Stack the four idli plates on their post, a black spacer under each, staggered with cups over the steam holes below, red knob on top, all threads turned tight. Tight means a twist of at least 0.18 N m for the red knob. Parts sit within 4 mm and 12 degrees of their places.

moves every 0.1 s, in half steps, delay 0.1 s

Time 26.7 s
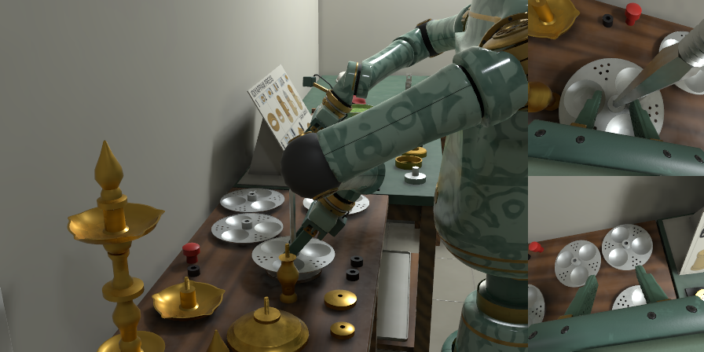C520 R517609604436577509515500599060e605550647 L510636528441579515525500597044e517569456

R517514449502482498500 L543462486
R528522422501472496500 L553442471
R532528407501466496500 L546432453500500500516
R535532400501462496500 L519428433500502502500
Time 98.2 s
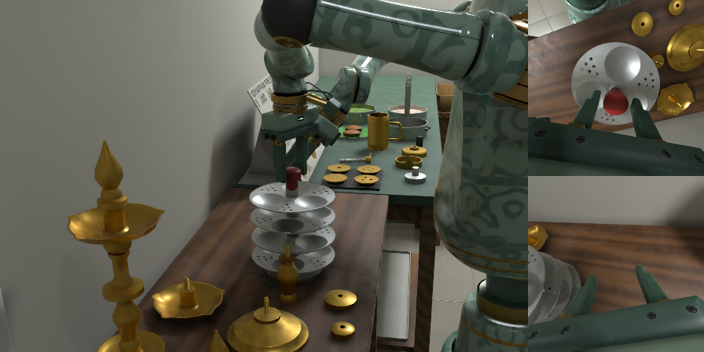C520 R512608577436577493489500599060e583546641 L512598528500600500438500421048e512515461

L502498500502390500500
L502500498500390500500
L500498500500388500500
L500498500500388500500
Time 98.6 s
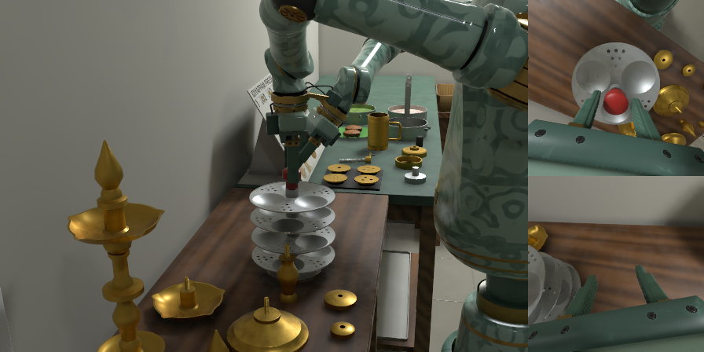C520 R512608577436577493489500599060e583546641 L512598528500600500514500401048e515507464

L500498500500388500500
L502500500500390500500
L500498500500396500500
L500498500500434500500
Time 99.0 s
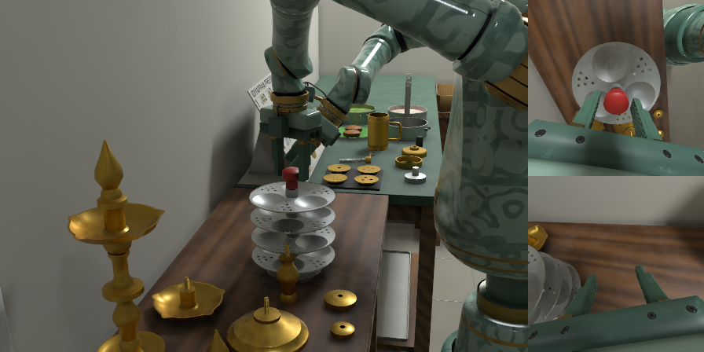C520 R512608577436577493489500599060e583546641 L512598528500600500582500442048e520499470

hold
hold
hold
L502500500500508500476
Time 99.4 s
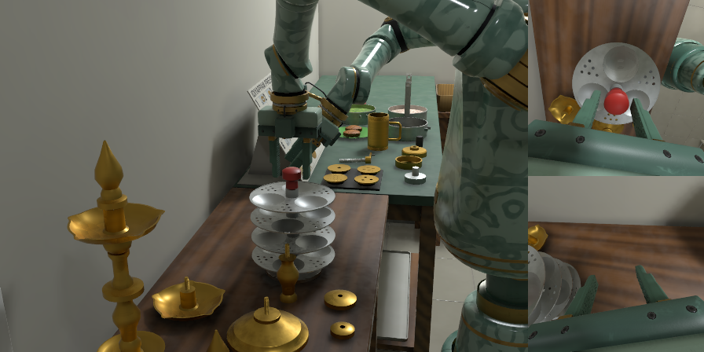C520 R512608577436577493489500599060e583546641 L511598528500600500595500468048e522497473

L502500500500522500500
L502502498500556500500
L500502498500590500500
L500502498500608500500
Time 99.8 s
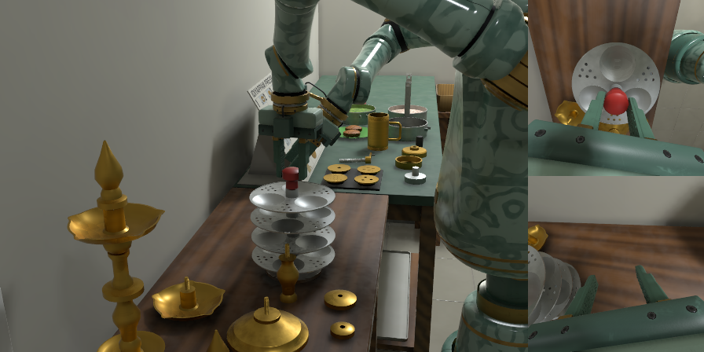C520 R512608577436577493489500599060e583546641 L512598528500600500587500451034e520498471

L500504498500612500500
L500504498500612500500
L500504500500612500500
L500504500500610500500
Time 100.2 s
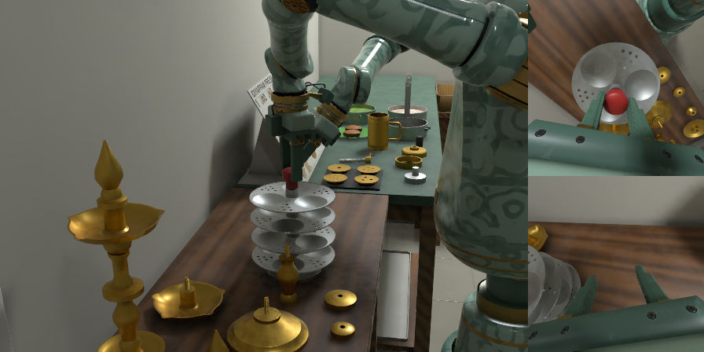C520 R512608577436577493489500599060e583546641 L512598528500600500527500404034e515507465

L500504498500612500500
L500504498500612500500
L500504498500612500500
L500504500500612500500
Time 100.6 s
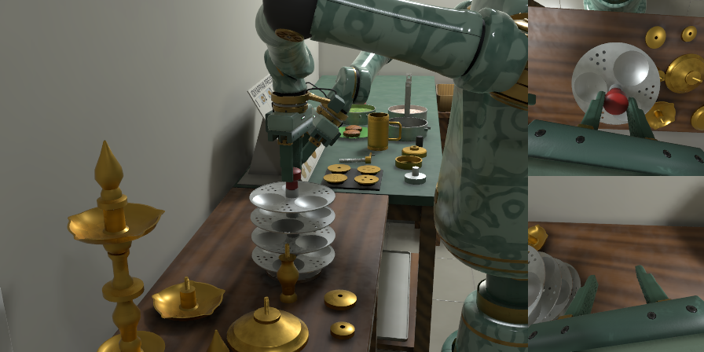C520 R512608577436577493489500599060e583546641 L512598528500600500450500413034e512515460

L500504500500612500500
L500504500500612500500
L500504500500612500500
L500504500500612500500
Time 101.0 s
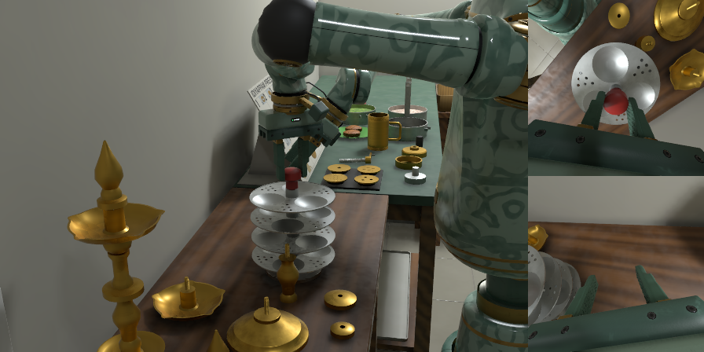C520 R512608577436577493489500599060e583546641 L512598528500600500403500475034e510523458

L500504500500612500500
L500504500500612500500
L500504500500612500500
L500504500500612500500
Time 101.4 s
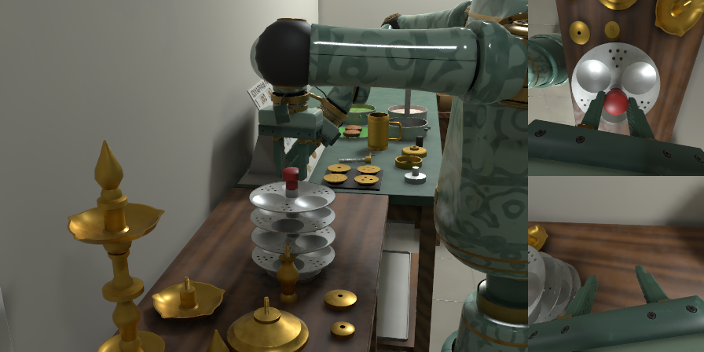C520 R512608577436577493489500599060e583546641 L512598528500600500415500552034e509530456

L500504500500612500500
L500504500500612500500
L502504500500612500500
L502504500500612500500
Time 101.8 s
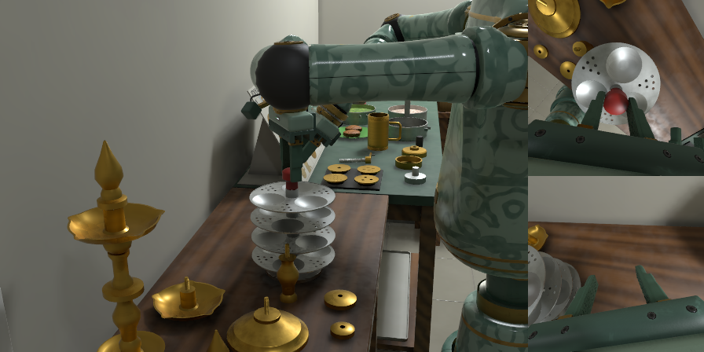C520 R512608577436577493489500599060e583546641 L512598528500600500477500597034e509537455

L502504500500612500500
L502504500500612500500
L502504500500612500500
L500504498500612500500
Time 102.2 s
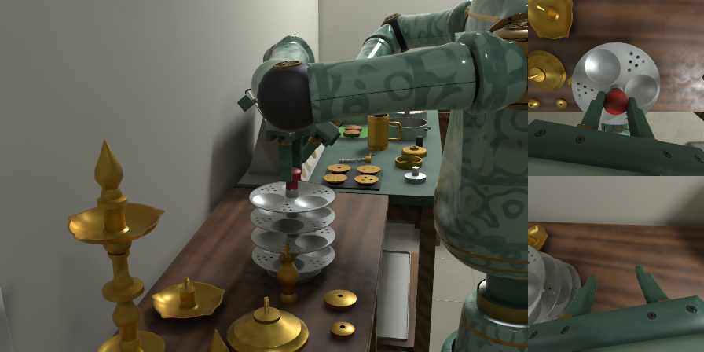C520 R512608577436577493489500599060e583546641 L512598528500600500554500584034e510544455

L500504498500612500500
L500504498500612500500
L500504498500612500500
L500504498500612500500
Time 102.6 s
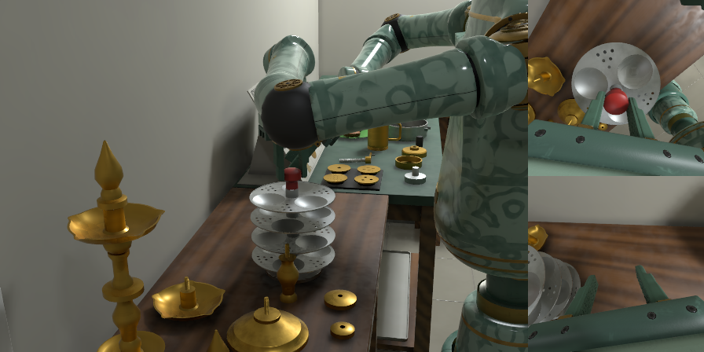C520 R512608577436577493489500599060e583546641 L512598528500600500598500519034e511551455

L500504498500606500500
L500504498500568500500
hold
hold
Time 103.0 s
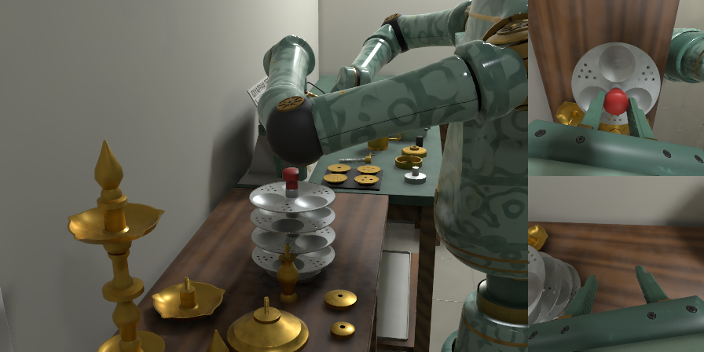C520 R512608577436577493489500599060e583546641 L512598528500600500589500454034e512556456

hold
L500502498500494500514
L502500498500480500500
L502500498500444500500e498488498
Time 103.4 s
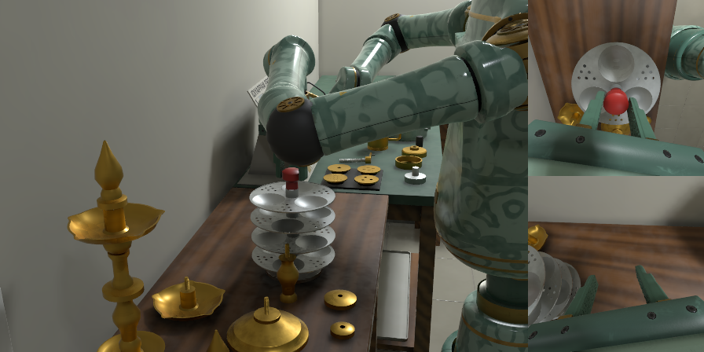C520 R512608577436577493489500599060e583546641 L512598528500600500589500455048e512556456

L502498500500408502500
L500498500500390502500
L500500500500388500500
L500500500500390500500
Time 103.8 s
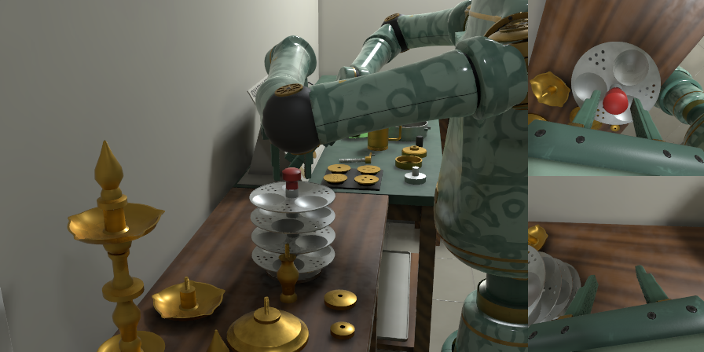C520 R512608577436577493489500599060e583546641 L512598528500600500598500518048e511551455

L500498500500390500500
L500498500500388500500
L500498500502388500500
L502498500502388502500e497476496
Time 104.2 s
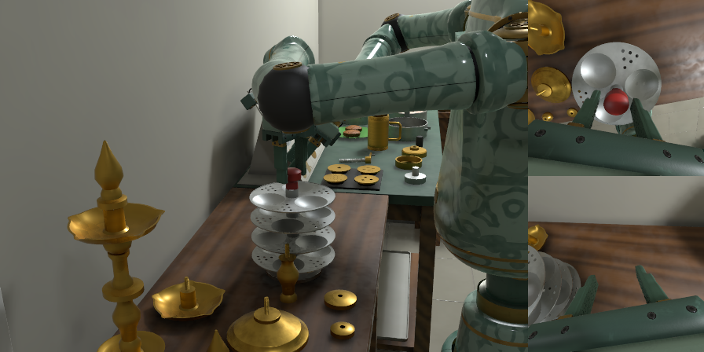C520 R512608577436577493489500599060e583546641 L512598528500600500555500583048e510544455

L502498500500388500500
L502500500500388500500
L500498500500390500500
L502498500500390500500
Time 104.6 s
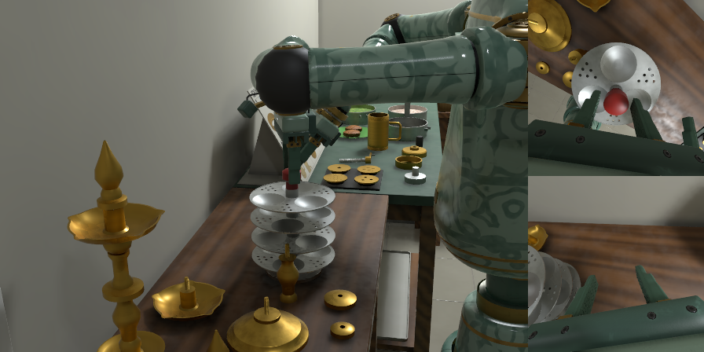C520 R512608577436577493489500599060e583546641 L512599528500600500478500598048e509538455

L500500500500388500500
L500500498500388500500
L502498498500390500500
L502498500500388500500
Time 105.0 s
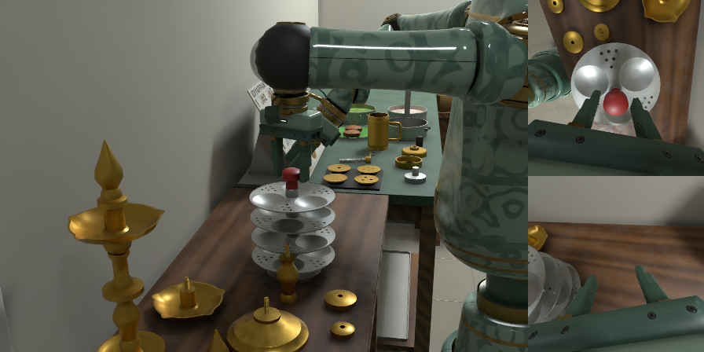C520 R512608577436577493489500599060e583546641 L512599528500600500414500552048e509530456

L502500500500388500500
L500500500500388500500
L500498500500390500500
L500498500502388500500
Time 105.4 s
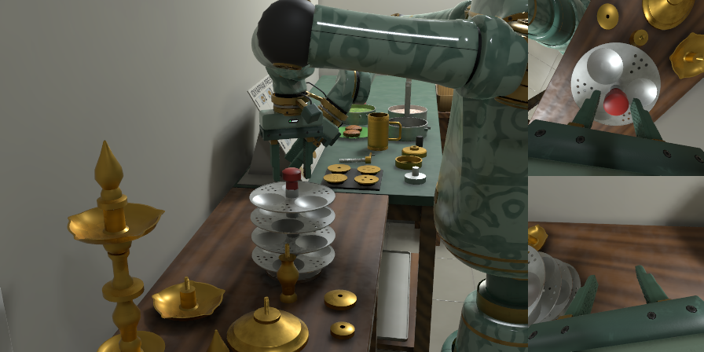C520 R512608577436577493489500599060e583546641 L512599528500600500403500474048e510523458

L502498500502388500500
L502500500500388500500
L502498500500390500500
L500498500500388500500
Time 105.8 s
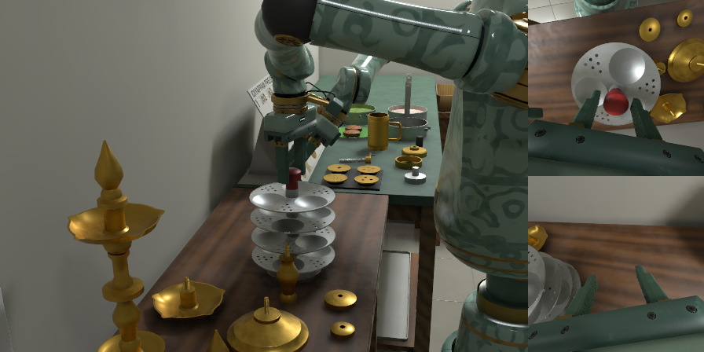C520 R512608577436577493489500599060e583546641 L512599528500600500452500412048e512515461

L502498498500388500500
L500500498500390500500
L502500500500390500500
L500498500500388500500
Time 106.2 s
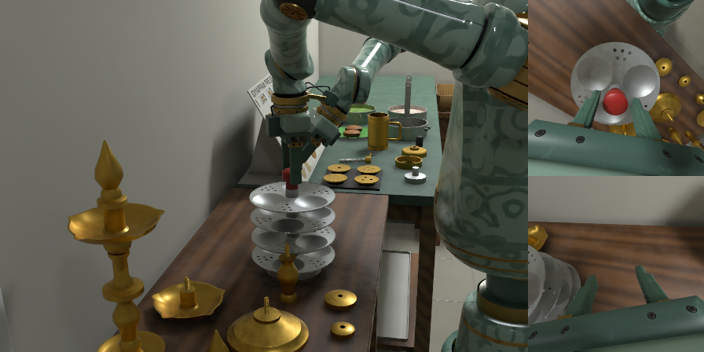C520 R512608577436577493489500599060e583546641 L512599528500600500530500404048e515507465

L502498500500388500500
L502498500500390500500e529458532
L502500500500398500500e536454540
L500498500500434500500
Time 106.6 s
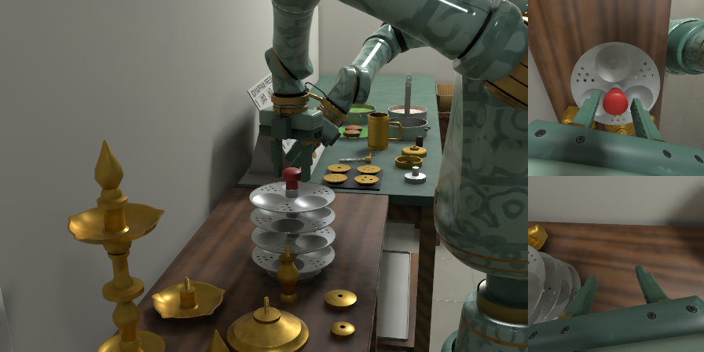C520 R512608577436577493489500599060e583546641 L512599528500600500589500455048e520499471

L500498500500474500500
hold
hold
L500500500500508502476
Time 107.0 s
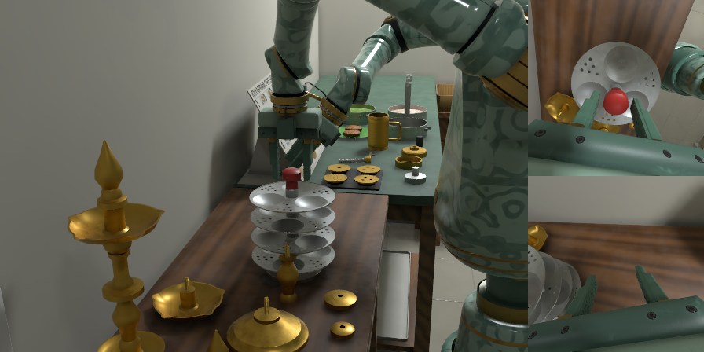C520 R512608577436577493489500599060e583546641 L512599528500600500597500474048e523496474

L500498500500522502500
L500500500500556500500
L500500500500588500500
L500500500500604500500
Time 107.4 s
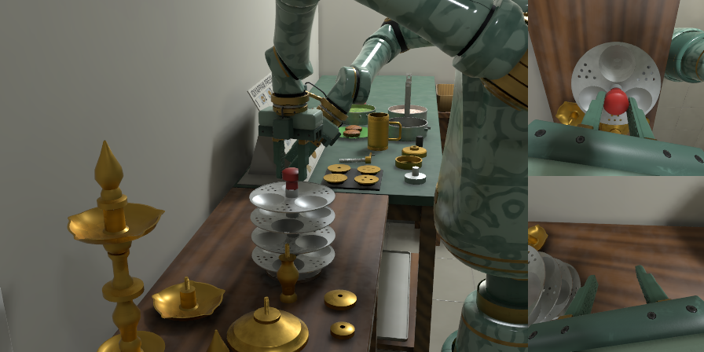C520 R512608577436577493489500599060e583546641 L512599528500600500586500449034e522497472

L500502500500608500500
L500502500500608500500
L500502500500610500500
L500502498500608500500
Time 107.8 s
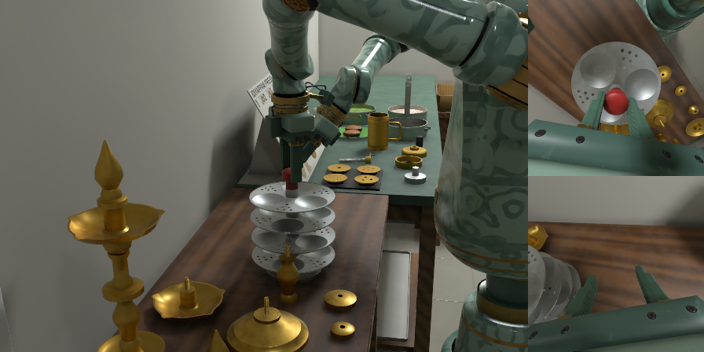C520 R512608577436577493489500599060e583546641 L512599528499600500525500403034e516505466

L500502498500608498500
L502502498500608498500
L502502498500608500500
L500502498500608500500
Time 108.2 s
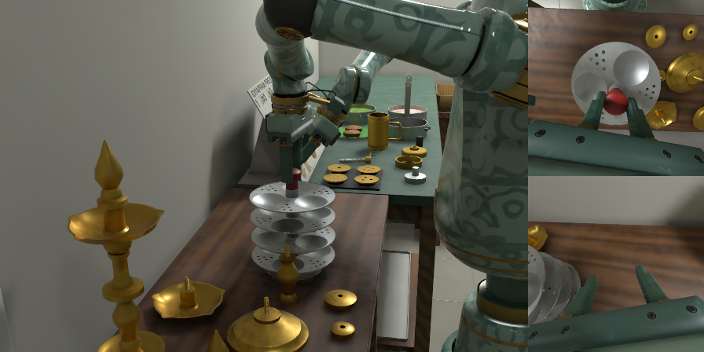C520 R512608577436577493489500599060e583546641 L512599528500600500449500414034e513513461

L500502498500608500500
L500502498498608500500
L500502498498608500500e495528491
L500502498500608500500
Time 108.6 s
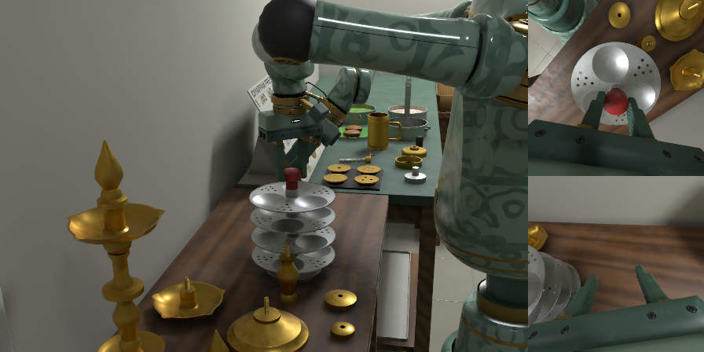C520 R512608577436577493489500599060e583546641 L512599528500600500403500474034e510521458

L500502498498608500500
L500502498498608500500
L500502498500608500500
L500502498500610500500
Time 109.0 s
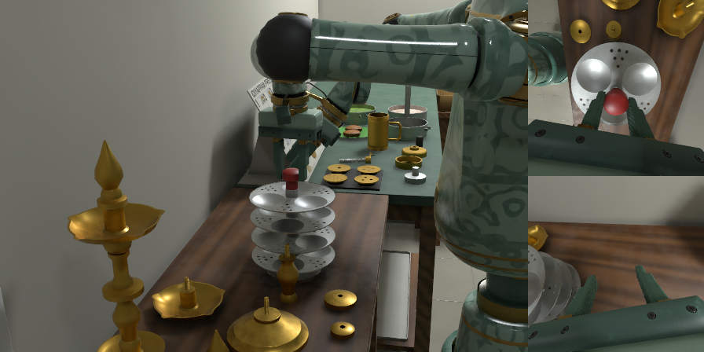C520 R512608577436577493489500599060e583546641 L512599528500600500413500549034e510528457

L500502498500608500500
L500502498500608500500
L500504498500608500500
L500504498500608500500
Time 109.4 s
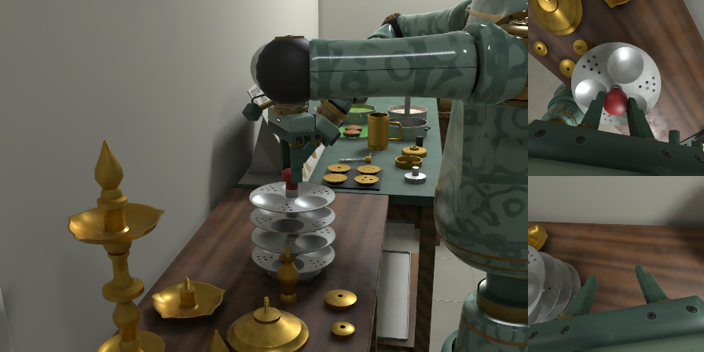C520 R512608577436577493489500599060e583546641 L512599528500600500473500596034e509535455

L500506498500608500500
L500506500500610500500
L500508500500608500500
L500508498500608500500
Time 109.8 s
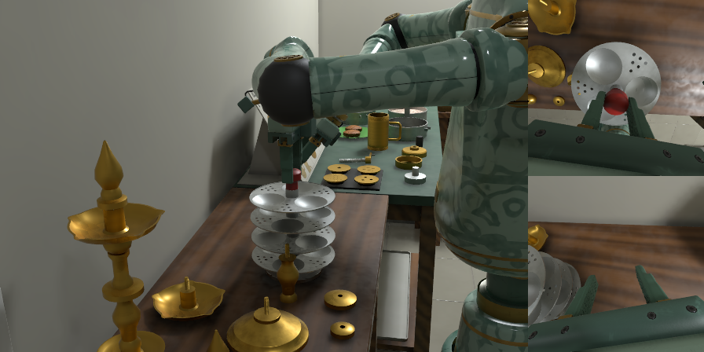C520 R512608577436577493489500599060e583546641 L512599528500600500549500587034e509541455

L500508500500608500500
L500508500500610500500
L500508500500608500500
L500508500498610500500
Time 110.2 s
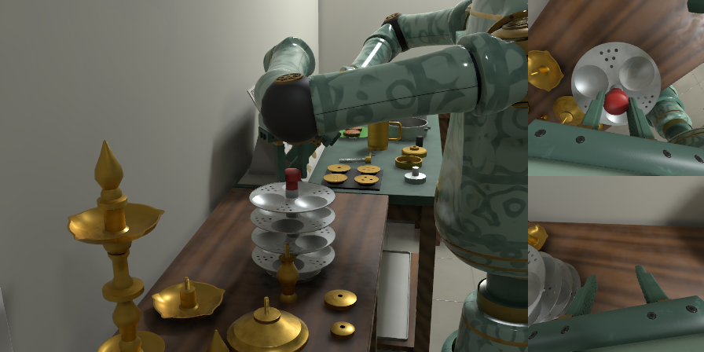C520 R512608577436577493489500599060e583546641 L512599528500600500596500528034e510548455

L502508500498606500500e507542505
L502508500500586500500
L502508500500562500500
L502508500500536500500
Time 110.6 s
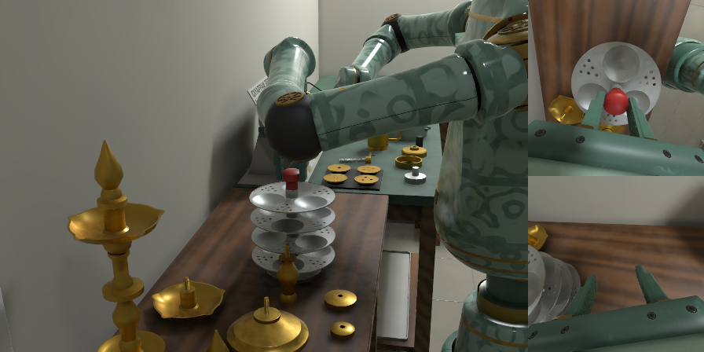C520 R512608577436577493489500599060e583546641 L512599528500600500593500464034e511554456

L502508500
hold
hold
L502508500500506500526
hold
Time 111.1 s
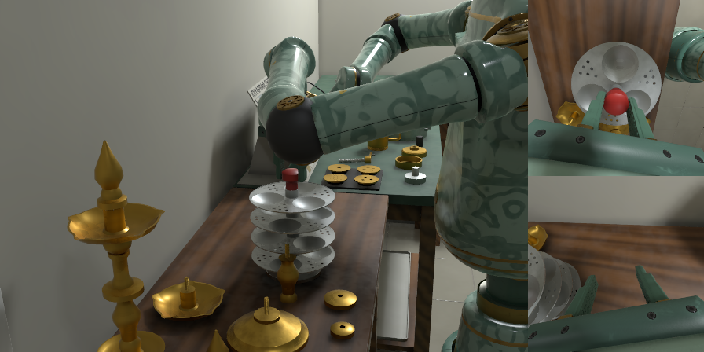C520 R512608577436577493489500599060e583546641 L512599528500600500590500456034e512555456

hold
hold
L502498500500500500500
hold
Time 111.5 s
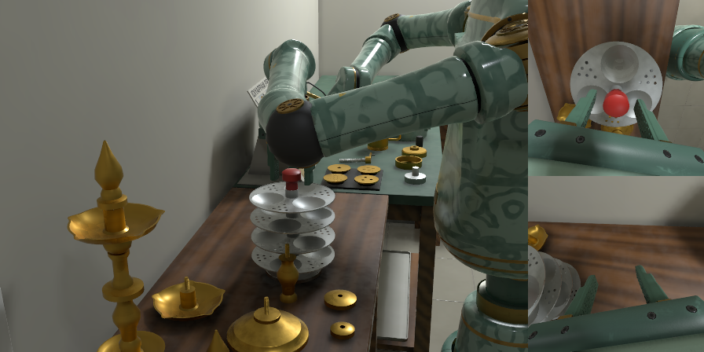C520 R512608577436577493489500599060e583546641 L512600528500600500589500454060e512556456

L502488500
L502468500
L496452488
L486444468
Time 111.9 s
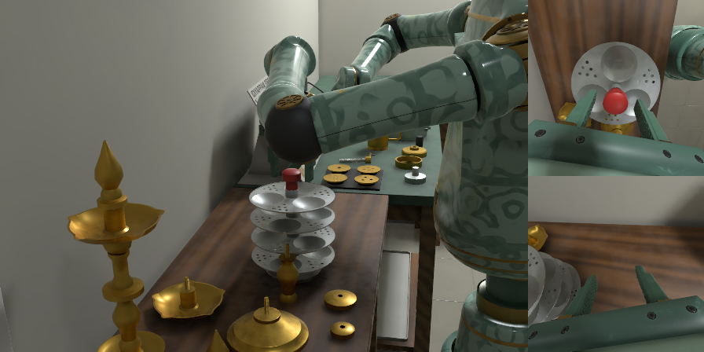C520 R512608577436577493489500599060e583546641 L512597528500600500589500454060e511554456

L472454445
L464470426
L461486419
L461490421
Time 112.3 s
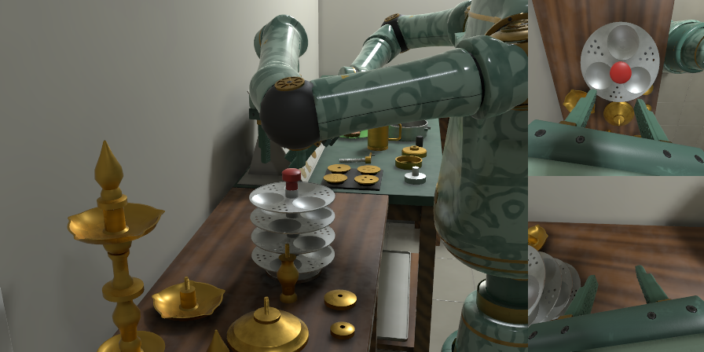C520 R512608577436577493489500599060e583546641 L507588518500600500589501454060e510547446

L467490432
L477492449
L486496470
hold
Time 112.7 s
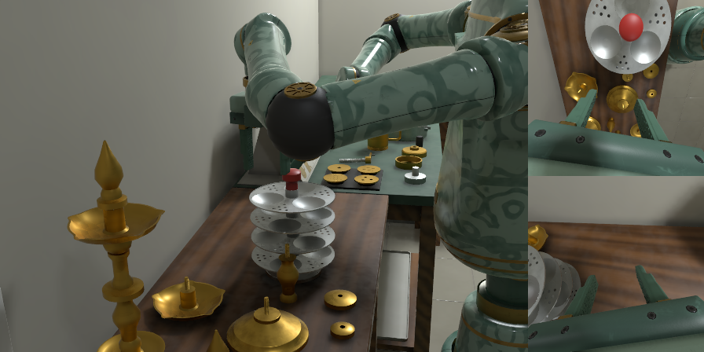C520 R512608577436577493489500599060e583546641 L500586504500600501589501454060e512547434

L500500498
hold
hold
hold
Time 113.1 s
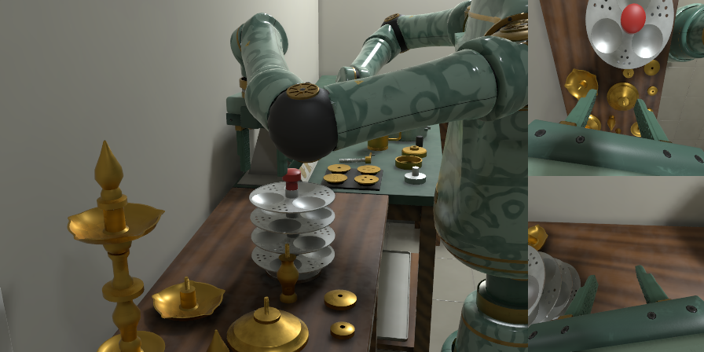C520 R512608577436577493489500599060e583546641 L499586502500600500589500454060e513547432

hold
hold
hold
hold
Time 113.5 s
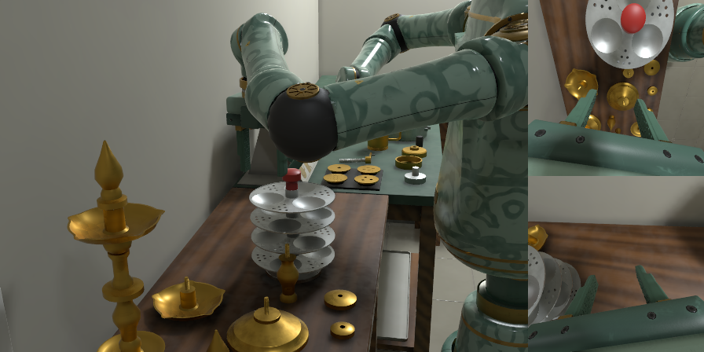C520 R512608577436577493489500599060e583546641 L499586502500600500589500454060e513547432

hold
hold
hold
hold
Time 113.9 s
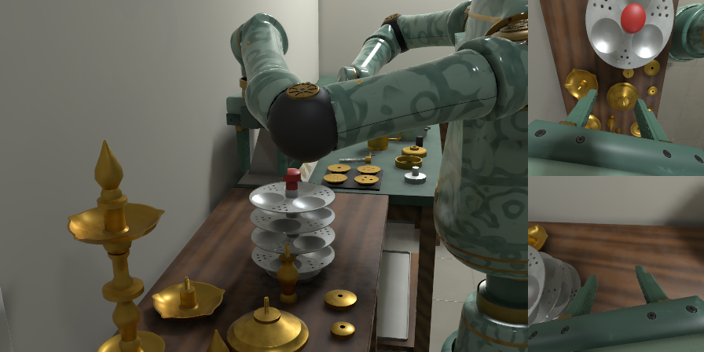C520 R512608577436577493489500599060e583546641 L499586502500600500589500454060e513547432

done
